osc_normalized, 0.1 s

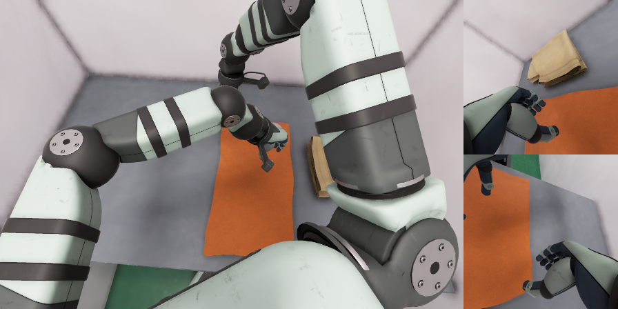R 513 -232 982, 6 -43 -90, -14 89 -44, 41, tips 13 13 104, 18 66 105, 3 66 106, -11 66 102. L 351 -261 979, -1 5 -100, -15 99 5, 40, tips 13 -13 105, 18 -66 105, 3 -66 105, -10 -66 102. Base. Head -26 60. Camera 115 -31 1509, 44 -22 -87, -44 -90 0

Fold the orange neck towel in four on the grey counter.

[-0.002, -0.006, 0.000, 0.008, -0.002, -0.014, -0.02, 0.001, -0.009, 0.000, 0.000, 0.010, 0.000, 0.000, 0.010, 0.000, -0.003, 0.011, 0.000, -0.010, 0.011, 0.001, 0.002, 0.001, -0.014, 0.00, 0.001, 0.008, -0.001, 0.000, -0.006, -0.003, 0.000, -0.010, 0.000, 0.000, -0.009, 0.000, 0.000, 0.000, 0.000, 0.000, 0.000]
